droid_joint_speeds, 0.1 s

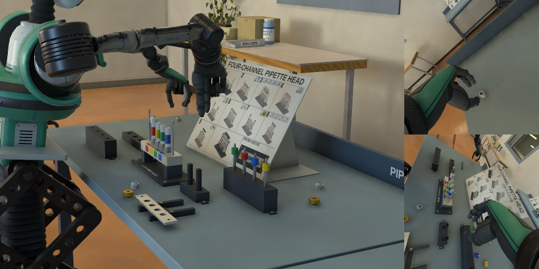R joints 61 111 -44 124 133 -65 -48, 354 -323 218, 0 0 -100, 48 87 1, 33, tips 15 23 124, 24 71 125, 6 71 125, -10 40 66, -22 39 60. L joints 90 69 -90 77 81 -45 13, 614 446 67, 0 -1 -100, -100 -1 0, 33, tips 15 -23 125, 24 -71 125, 7 -71 125, -10 -40 66, -22 -39 60. Torso joints 230. Base. Camera -302 -1741 548, 41 88 -24, 91 -42 0

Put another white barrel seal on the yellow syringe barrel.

[-0.01, -0.01, 0.01, 0.00, -0.01, 0.00, 0.01, 0.66, 0.000, 0.000, 0.000, 0.000, 0.000, 0.000, 0.000, 0.000, 0.000, 0.000, 0.000, 0.000, 0.000, 0.000, 0.000, -0.01, -0.02, 0.00, -0.04, 0.01, -0.01, 0.03, 0.65, 0.000, 0.000, 0.000, 0.000, 0.000, 0.000, 0.000, 0.000, 0.000, 0.000, 0.000, 0.000, 0.000, 0.000, 0.000, 0.000, 0.000, 0.000, 0.00]
